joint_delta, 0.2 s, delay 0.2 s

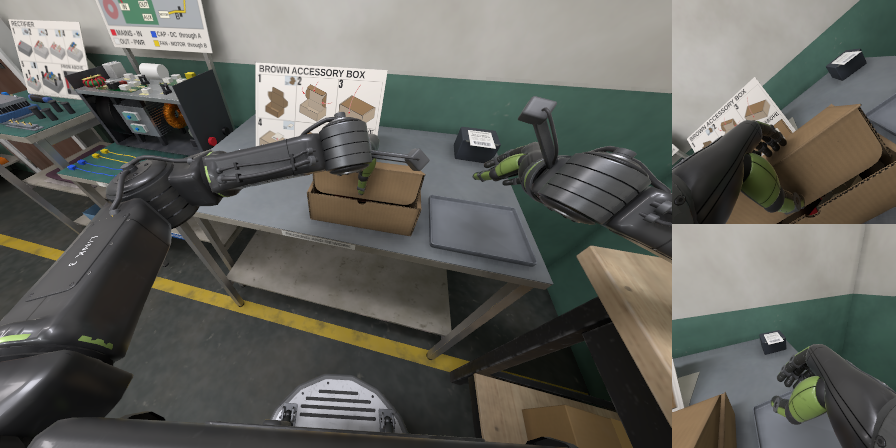R joints 74 69 -59 133 35 -87 120, 506 -287 179, 64 29 -71, 59 -78 20, 21, tips 15 29 124, 21 65 126, 4 65 125, -12 65 122, -28 68 109. L joints 87 16 -77 103 36 -84 70, 545 -47 137, 33 -7 -94, -92 20 -33, 73, tips 14 -1 124, 21 -88 125, 4 -88 125, -13 -84 122, -28 -87 109. Torso joints 276. Base. Camera 100 2 444, 68 3 -74, 5 -100 0

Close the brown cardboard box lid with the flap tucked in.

R510521501448509558387501t500500500i500500500m500501500r500500500 L476522459567398506565485t501491500i500502500m500500500r500495500l500497500 T499 B500500500
